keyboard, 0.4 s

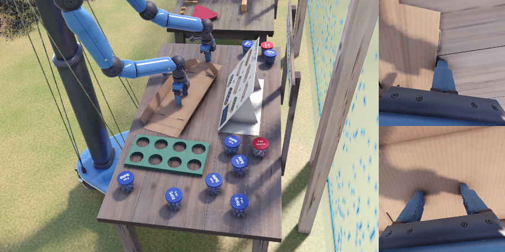R -126 1289 1487, 0 100 0, 37 0 93, 74. L 22 1291 1812, 2 100 3, 47 -3 88, 0. Base. Camera 1304, -5 71 70, 100 7 0

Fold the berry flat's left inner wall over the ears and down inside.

L> a4 r1 s7 k2 l3
